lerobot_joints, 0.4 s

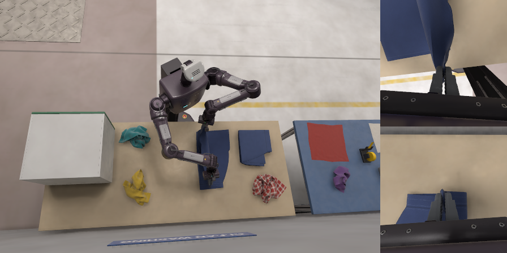R joints 83 19 -98 70 -66 -36 160, 668 -136 952, 52 -23 -82, -40 -92 0, 5. L joints 118 22 -105 136 -68 15 160, 286 48 1055, 0 0 -100, -68 -73 0, 4. Torso joints 801. Base. Camera 628 -509 2686, -22 26 -94, 55 83 10
{"right_j1.pos": 82.7, "right_j2.pos": 19.3, "right_j3.pos": -98.4, "right_j4.pos": 69.6, "right_j5.pos": -66.1, "right_j6.pos": -36.0, "right_j7.pos": 159.9, "right_grip.pos": 5, "left_j1.pos": 118.3, "left_j2.pos": 22.1, "left_j3.pos": -104.9, "left_j4.pos": 135.8, "left_j5.pos": -68.4, "left_j6.pos": 15.3, "left_j7.pos": 160.5, "left_grip.pos": 4, "t1.pos": 800.7, "forward.pos": 0.0, "left.pos": 0.0, "turn_left.pos": 0.0}

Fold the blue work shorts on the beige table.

{"right_j1.pos": 79.4, "right_j2.pos": 15.9, "right_j3.pos": -96.4, "right_j4.pos": 64.2, "right_j5.pos": -64.4, "right_j6.pos": -38.6, "right_j7.pos": 158.0, "right_grip.pos": 4, "left_j1.pos": 113.3, "left_j2.pos": 29.9, "left_j3.pos": -112.4, "left_j4.pos": 134.9, "left_j5.pos": -65.9, "left_j6.pos": 8.1, "left_j7.pos": 157.9, "left_grip.pos": 3, "t1.pos": 802.0, "forward.pos": -0.1, "left.pos": -0.1, "turn_left.pos": 0.0}
